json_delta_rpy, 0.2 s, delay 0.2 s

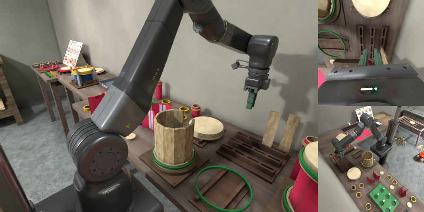R 649 -118 1073, 0 0 -100, 99 12 0, 17. Base. Camera -60 -371 1401, 59 67 -44, 74 -67 -2

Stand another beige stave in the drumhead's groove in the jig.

{"arm": {"position": {"x": 24.3, "y": -25.5, "z": 0.0}, "rotation": {"roll": -0.1, "pitch": 0.0, "yaw": -3.0}}}
